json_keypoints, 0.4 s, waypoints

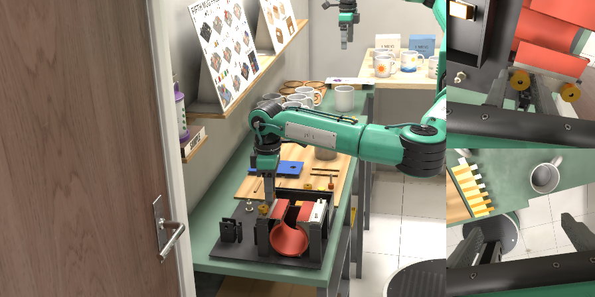R 517 -397 307, 0 0 -100, 0 -100 0, 110. L 512 597 145, -1 0 -100, -19 98 0, 34. Base. Camera 69 1851 849, 38 -84 -39, -92 -38 -7
{"right": {"points": [516.8, -396.7, 426.8, 516.7, -331.6, 306.8, 516.6, -461.6, 306.8]}, "left": {"points": [513.2, 596.9, 265.1, 507.0, 623.2, 145.2, 517.4, 570.5, 145.1]}, "base": [0.0, 0.0, 0.000]}

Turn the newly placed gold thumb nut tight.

{"right": {"points": [516.6, -396.7, 426.8, 516.5, -331.6, 306.9, 516.5, -461.6, 306.7]}, "left": {"points": [513.2, 597.6, 265.8, 488.9, 609.7, 145.9, 536.0, 583.6, 145.8]}, "base": [0.0, 0.1, 0.000]}
